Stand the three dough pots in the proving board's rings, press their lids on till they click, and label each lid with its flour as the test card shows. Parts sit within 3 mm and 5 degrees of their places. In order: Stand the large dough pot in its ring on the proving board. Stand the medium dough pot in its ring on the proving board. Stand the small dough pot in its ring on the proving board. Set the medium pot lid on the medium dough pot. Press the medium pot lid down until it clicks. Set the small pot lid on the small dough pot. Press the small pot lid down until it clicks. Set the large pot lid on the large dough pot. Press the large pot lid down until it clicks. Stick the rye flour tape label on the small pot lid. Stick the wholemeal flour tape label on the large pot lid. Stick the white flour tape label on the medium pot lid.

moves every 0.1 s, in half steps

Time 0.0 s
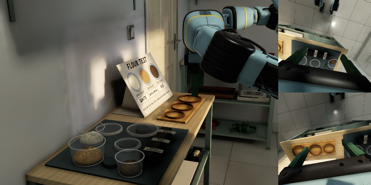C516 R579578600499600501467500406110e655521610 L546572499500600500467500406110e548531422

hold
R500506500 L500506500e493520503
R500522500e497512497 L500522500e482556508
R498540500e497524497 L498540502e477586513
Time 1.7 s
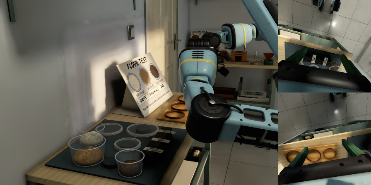C516 R579598600499600501467500406110e655537609 L546592499501600500467500406110e540570429

B502497498
B504492495
B506487491
B508483489
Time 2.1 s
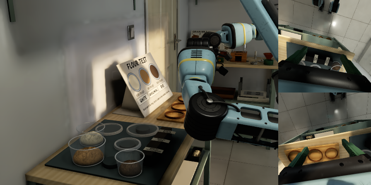C516 R580598604499600501466501406110e657537613 L546592503501600500466501406110e539570434

B511480486
B513476484
B514472481
B515469479
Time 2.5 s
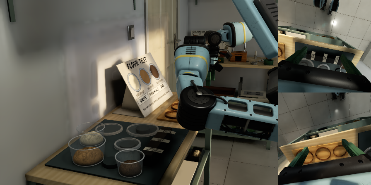C516 R585598619499600501461501408110e662537624 L546592520501600500461501408110e536570451

B516466477
B517465477
B518463476
B519462475
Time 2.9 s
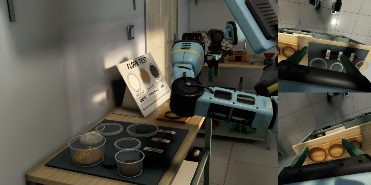C516 R594598641499600501455500411110e671537641 L548592545501600500455500411110e533570477

B519461474
B519461473
B519462474
L500500498 B518463475
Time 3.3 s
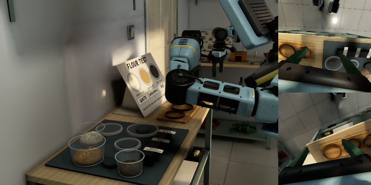C516 R605598664499600501448500415110e682537658 L552592572501600500448500414110e531570505

B517465476
B517467477
B516469479
B514472482
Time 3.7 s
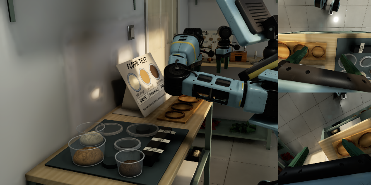C516 R616598684499600501442500418110e693537672 L557592596501600500442500418110e532570530

B512475484
L500500498502500500500 B510480486
B508484489
B506488492
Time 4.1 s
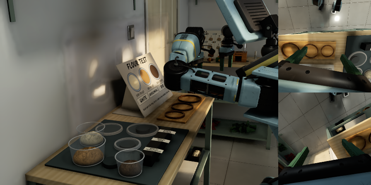C516 R624598696499600501439500421110e700537681 L561593610500600500439501421110e533570546

B504492495
hold
hold
hold
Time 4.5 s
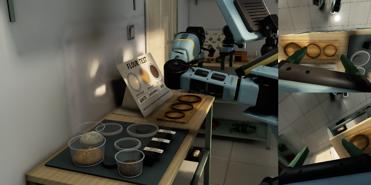C516 R626598698499600501438500421110e701537683 L562593613500600501438501421110e534570549

L493502492500490500500e495490487
Re500496498 L485502484500474500500e491472465
L470504467502452502500e485452435
L455506451502430502487e487432409
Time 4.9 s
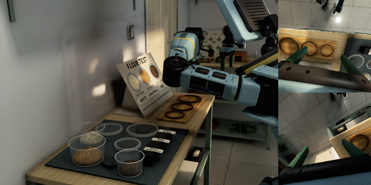C516 R626598698500600501438500421110e701537682 L559593610499600501455500411110e532565542

L444506439504412501500e491436400
L437508433504400501470e491462400
L433510430503396503500
L433510430503396503478
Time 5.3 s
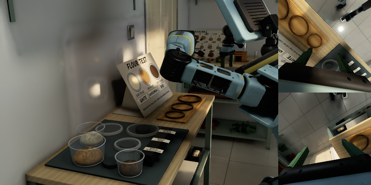C516 R626598698499600501438500421110e701537682 L546595596497600502524503403079e530556521

L432508428503394503500
L434508428503394503478e500506422
L433508430505394503500e506502426
L437510433507394504483
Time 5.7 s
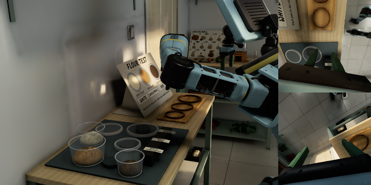C516 R626598698499600501438500421110e701537682 L531597580493600501585506448043e530558504

L437510433507394504500
L437508433509394504500
L438508435511394505500
L438508435512394503500e515516440
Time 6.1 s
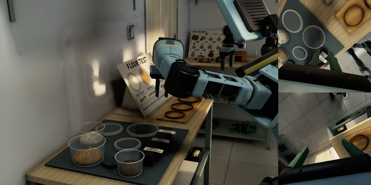C516 R626598698499600501438500421110e701537682 L518599566490599502596510525030e532562490

L436508435512394503500e515514448
L436508435511396505500e516512452
L437508433511394505500
L439508433512396503500
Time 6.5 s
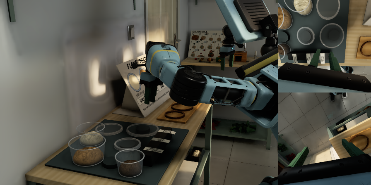C516 R626598698499600501438500421110e701537682 L504601551486599501550506586030e536565479

L437508433514396503500
L435510433516396503500
L433510432518396504500
L433508430520396504500e514512472
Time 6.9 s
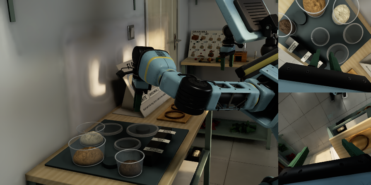C516 R626598698499600501438500421110e701537682 L491603536484599501475495597030e538570472

L433508430520396504500e513508476
L431508430520394504500e510510482
L433510432520398504500e504508491
L435512433518402504500e506506491
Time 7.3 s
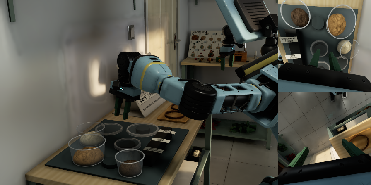C516 R626598698499600501438500421110e701537682 L476605521480598501415482550030e541572468

L441518440516416503500
L451528454512434503500
L465534472507456504500
L479536485503478503500
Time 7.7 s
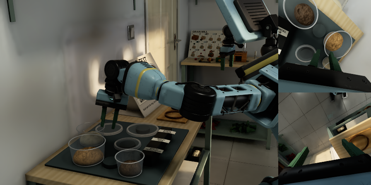C516 R626598698499600501438500421110e701537682 L466610511478598500402478500030e541573468

L489528494502492500500
L494520499500498500500
hold
hold
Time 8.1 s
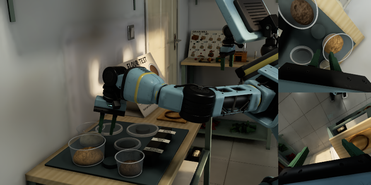C516 R626598698499600501438500421110e701537682 L464615510478597499403478497030e540574468

L502500500
hold
hold
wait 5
L500500502
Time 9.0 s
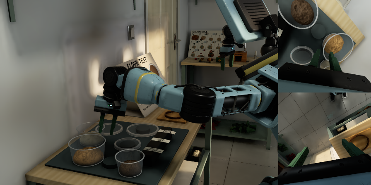C516 R626598698500600501438500421110e701537682 L464615510477597499403477497030e540574468

hold
hold
hold
L498504500
L498510498
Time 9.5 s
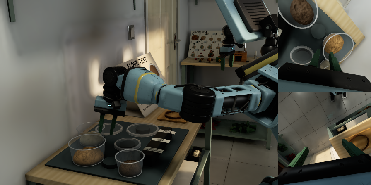C516 R626598698499600501438500421110e701537682 L464615510477597499403477497030e540574468

L497522495
L497530493
L495538495
L493540496
